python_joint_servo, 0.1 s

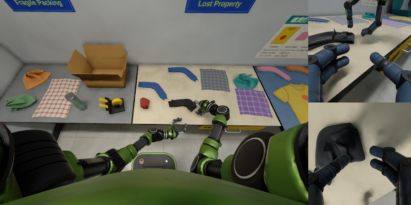R joints 32 -4 92 59 -68 100, 496 -326 853, 28 20 -94, -78 -53 -35, 32, tips 0 -25 145, 12 24 146, -12 24 146. L joints -46 0 56 117 -51 -40, 384 -208 849, 65 -75 -9, -75 -66 0, 32, tips 0 25 145, 12 -24 146, -12 -24 147. Torso joints 725. Base. Head 0 62. Camera 96 -1 1712, 47 0 -88, 0 -100 0
right.servo_j([0.559, -0.077, 1.607, 1.026, -1.192, 1.751])
right.gripper.move(0.032)
right.move_thumb(0.000, -0.025, 0.145)
right.move_index(0.012, 0.024, 0.146)
right.move_middle(-0.012, 0.024, 0.146)
left.servo_j([-0.795, 0.003, 0.969, 2.047, -0.883, -0.691])
left.gripper.move(0.032)
left.move_thumb(0.000, 0.025, 0.145)
left.move_index(0.012, -0.024, 0.146)
left.move_middle(-0.012, -0.024, 0.147)
torso.move(0.725)
base.move(0.000, 0.000, 0.000)
head.move(0.000, 1.084)

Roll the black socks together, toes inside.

right.servo_j([0.558, -0.016, 1.521, 1.058, -1.252, 1.680])
right.move_index(0.012, 0.024, 0.147)
right.move_middle(-0.012, 0.024, 0.147)
left.move_thumb(0.000, 0.026, 0.145)
left.move_index(0.012, -0.024, 0.147)
left.move_middle(-0.012, -0.024, 0.146)
head.move(0.003, 1.083)
